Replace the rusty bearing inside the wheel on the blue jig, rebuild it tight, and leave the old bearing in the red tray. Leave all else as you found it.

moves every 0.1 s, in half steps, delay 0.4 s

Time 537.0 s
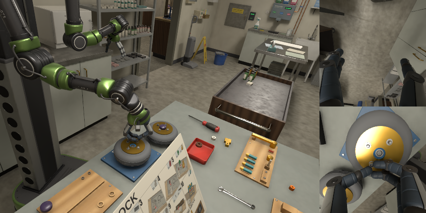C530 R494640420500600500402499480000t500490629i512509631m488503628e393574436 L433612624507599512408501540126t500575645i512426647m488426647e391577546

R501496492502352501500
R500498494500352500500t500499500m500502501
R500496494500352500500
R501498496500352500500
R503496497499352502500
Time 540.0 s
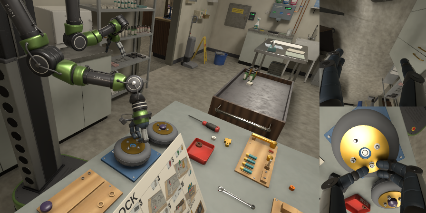C530 R496641420500600500449500586012t500484629i512514631m488514631e401571440 L433612624507599512408501540126t500575645i512426647m488426647e391577546

Rt500501499i500499499m500499499
Rt500503498i500497498m500499499
hold
R498500499500508500500m500499499
R499500497502548501500t500503499i500497498
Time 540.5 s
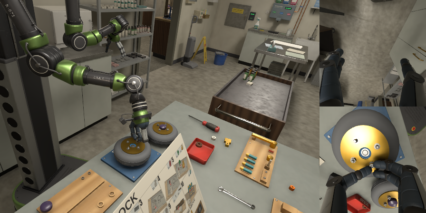C530 R496641420500600500449500586001t500490630i512509631m488507631e401571440 L433612624507599512408501540126t500575645i512426647m488426647e391577546

R499500496502594501500i500496498m500498499
R501500492501630498500t500504498
R501502492498644499500i500495497
R497500491498648499500t500505497m500498499
R495500490500650500500t500505498i500494497
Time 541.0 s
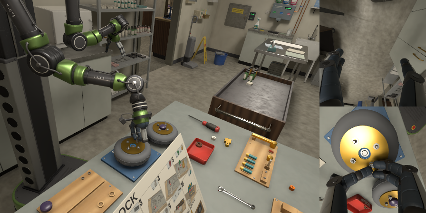C530 R496641420500600500455500590000t500491628i512509631m488506629e403570440 L433612624507599512408501540126t500575645i512426647m488426647e391577546

R492500491501650498500
R492500493503648499500
R490500493503648499500
R489500494504648499500
R489500496504650499500
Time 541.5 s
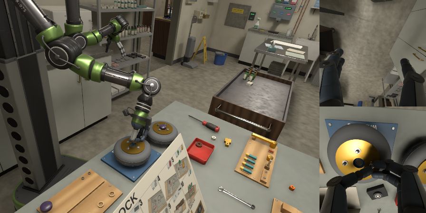C530 R496641419502600500553499585000t500492628i512510631m488504629e422560438 L433612624507599512408501540126t500575645i512426647m488426647e391577546

R488500498506650500500
R489500501506650500500
R489500503506648500500
R491500503504648499500
R492500506504650499500
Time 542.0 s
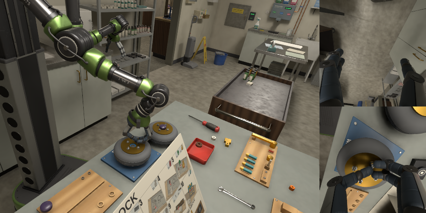C530 R495641417503600498600497492000t500492628i512510631m488503628e433549430 L433612624507599512408501540126t500575645i512426647m488426647e391577546

R494500506504650499500
R496500507504650499500
R498500508503650499500
R499500508503650499500i500492496
R500500506501650496500
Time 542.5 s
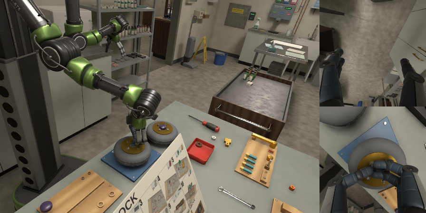C530 R493641418501600498539498408000t500492628i512510631m488503628e420559426 L433612624507599512408501540126t500575645i512426647m488426647e391577546

R501502504501648496500
R503500503499640496500
R505500504499630496500
R506500502499602496500
R504500501499562496500
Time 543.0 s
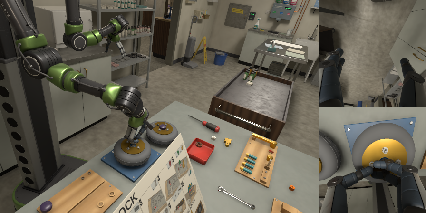C530 R493641420498600500436498423000t500492628i512510631m488503628e401570431 L433612624507599512408501540126t500575645i512426647m488426647e391577546

hold
hold
hold
hold
R496500499498496499500t500504498i500494497
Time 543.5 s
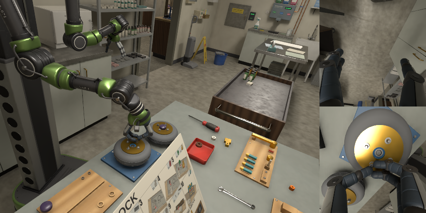C530 R494641421499600501400499498000t500492629i512510631m488503628e393574436 L433612624507599512408501540126t500575645i512426647m488426647e391577546

R496500499498486499500t500501499i500498499
R494498498500454500500t500499500i500501500m500501500
R493496496500418500500t500498500i500502500m500502500
R494494494500388500500t500496500i500504500m500504500
R496492494501372498500t500495500i500505500m500505500
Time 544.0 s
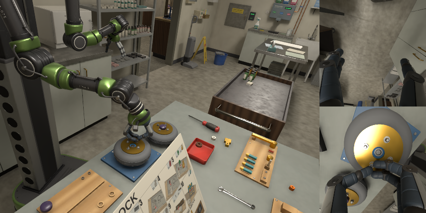C530 R494641421500600500400500500000t500492629i512510631m488503628e392574436 L433612624507599512408501540126t500575645i512426647m488426647e391577546

R498492493503364499500t500491500i500506499m500511501
R498494493503362499500t500494501m500510502
R498496493503360499500
R498496493501360498500
R500496494500360500500
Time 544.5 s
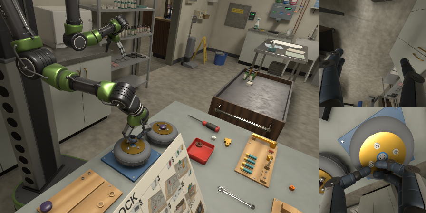C530 R493640420499600499422499438006t500487628i512513631m488507628e396572433 L433612624507599512408501540126t500575645i512426647m488426647e391577546

R500496494500360500500
R502496494499362502500
R503498497499362502500
R503496497499362502500
R504496499500360500500
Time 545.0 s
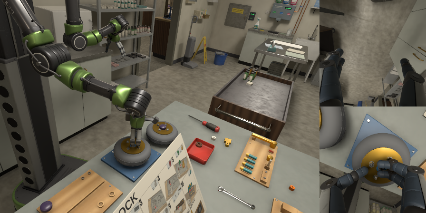C530 R493640418501600499513499401017t500482629i512517630m488516630e413564427 L433612624507599512408501540126t500575645i512426647m488426647e391577546

R504496499500360500500
R504498501499360502500
R503498503497360501500
R503496505497362501500
R501498504497362501500
